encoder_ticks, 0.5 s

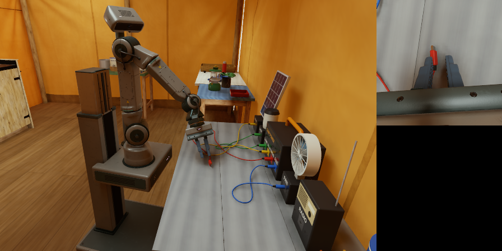R joints -26 -8 -27 140 -53 32 112, 418 -100 44, 39 -38 -84, -90 -37 -24, 19. Torso joints 332. Base. Camera 549 -934 511, -22 90 -37, 97 25 2
1755,1959,1741,3643,1450,2417,3317,19,332,0,0,2048

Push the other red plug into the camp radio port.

1769,1998,1733,3649,1420,2369,3345,19,332,0,0,2048
